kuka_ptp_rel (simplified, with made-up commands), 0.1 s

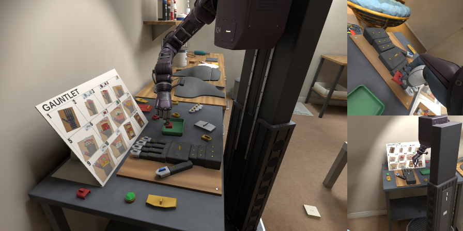R joints 28 51 -75 121 44 -43 -7, 291 -56 109, -1 0 -100, 25 97 0, 0, tips 13 34 104, 13 49 105, 6 38 54, -9 35 49, -18 35 44. Torso joints 833. Base. Camera 465 569 478, -27 -84 -47, -95 30 2

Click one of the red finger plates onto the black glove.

PTP_REL {A1 -0.78, A2 -2.43, A3 1.85, A4 -3.44, A5 -2.25, A6 -0.06, A7 3.18}
GRIP(0.5)
